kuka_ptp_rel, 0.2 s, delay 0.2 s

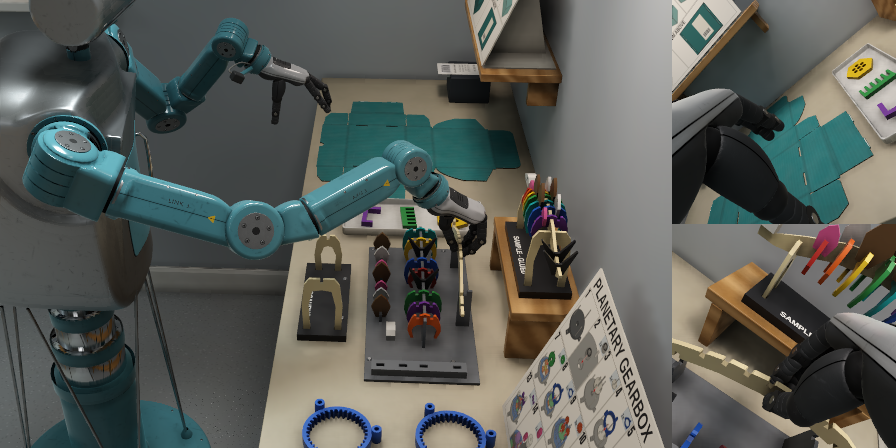R joints 71 6 -30 52 18 -71 32, 724 -153 127, 3 14 -99, 99 -16 0, 0, tips 15 38 124, 21 53 125, 4 53 125. L joints 24 39 3 137 33 -96 26, 471 308 187, 21 0 -98, -98 0 -21, 96, tips 15 12 123, 21 -106 124, 4 -106 125. Torso joints 278. Base. Camera 360 -1424 1013, 9 84 -54, 99 -11 0

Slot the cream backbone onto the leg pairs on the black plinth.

R: PTP_REL {A1 -6.08, A2 3.75, A3 -0.83, A4 15.98, A5 -0.71, A6 -7.54, A7 4.73}
R: GRIP(0.0)
R: SET_middle({middle_x -0.4, middle_y 1.3, middle_z 0.6})
L: PTP_REL {A1 0.05, A2 -0.01, A3 -0.06, A4 0.05, A5 -0.03, A6 -0.07, A7 0.04}
